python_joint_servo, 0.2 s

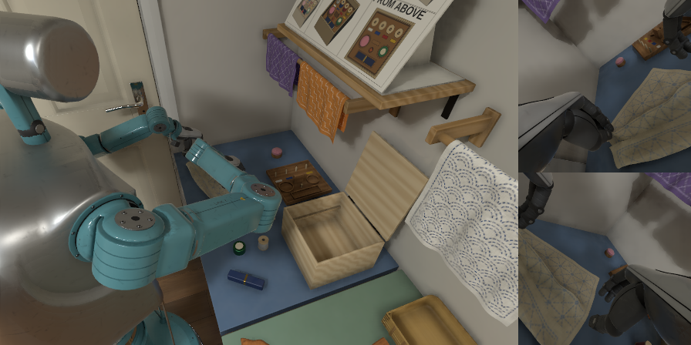R joints 73 9 -89 89 26 -85 88, 533 11 67, 3 -1 -100, 99 -10 3, 37, tips 14 20 124, 22 73 126, 4 72 125. L joints 36 31 -31 103 22 -75 29, 558 215 70, 3 0 -100, -99 10 -3, 0, tips 13 -45 122, 20 -53 125, 4 -52 124. Torso joints 278. Base. Camera -18 -554 807, 59 46 -67, 63 -78 2
right.servo_j([1.279, 0.163, -1.548, 1.547, 0.458, -1.478, 1.542])
right.gripper.move(0.037)
right.move_thumb(0.014, 0.020, 0.124)
right.move_index(0.022, 0.073, 0.126)
right.move_middle(0.004, 0.072, 0.125)
left.servo_j([0.630, 0.537, -0.546, 1.799, 0.393, -1.309, 0.511])
left.gripper.move(0.000)
left.move_thumb(0.013, -0.045, 0.122)
left.move_index(0.020, -0.053, 0.125)
left.move_middle(0.004, -0.052, 0.124)
torso.move(0.278)
base.move(0.000, 0.000, 0.000)

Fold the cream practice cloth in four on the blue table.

right.servo_j([1.277, 0.139, -1.555, 1.511, 0.469, -1.462, 1.543])
right.gripper.move(0.040)
right.move_thumb(0.014, 0.019, 0.124)
right.move_index(0.022, 0.075, 0.126)
right.move_middle(0.004, 0.073, 0.125)
left.servo_j([0.625, 0.536, -0.547, 1.792, 0.389, -1.299, 0.510])
left.move_thumb(0.020, -0.075, 0.105)
left.move_index(0.020, -0.030, 0.113)
left.move_middle(0.005, -0.042, 0.119)
